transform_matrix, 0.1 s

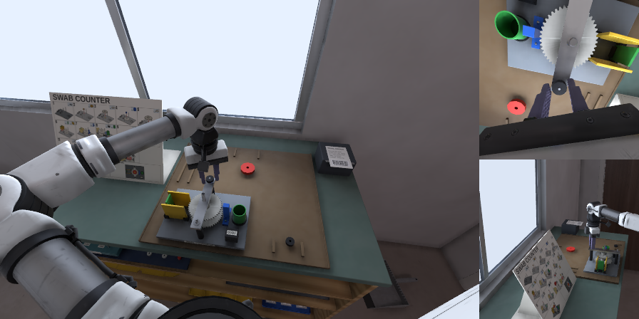R 677 -87 116, 0 0 -100, 4 100 0, 30. Base. Head -20 43. Camera 248 -28 595, 68 -25 -69, -34 -94 0
matrix: -0.999 0.040 -0.004 0.677 0.040 0.999 0.003 -0.087 0.004 0.003 -1.000 0.116; gripper: 0.030
base: 0.000 0.000 0.000
head: -0.350 0.758

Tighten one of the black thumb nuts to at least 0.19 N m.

matrix: -0.999 0.040 -0.004 0.677 0.040 0.999 0.003 -0.088 0.004 0.003 -1.000 0.116; gripper: 0.022
head: -0.352 0.758
